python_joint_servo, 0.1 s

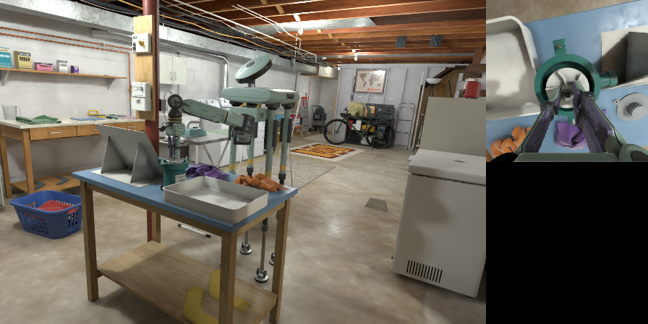R joints -39 107 78 79 76 105 -32, 790 -20 170, 0 0 -100, -19 -98 0, 20. Torso joints 588. Base. Camera 1850 999 478, -83 -50 -22, -53 85 5
arm.servo_j([-0.684, 1.861, 1.359, 1.372, 1.322, 1.830, -0.558])
arm.gripper.move(0.020)
torso.move(0.588)
base.move(0.000, 0.000, 0.000)

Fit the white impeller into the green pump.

arm.servo_j([-0.686, 1.857, 1.362, 1.377, 1.324, 1.825, -0.560])
arm.gripper.move(0.000)
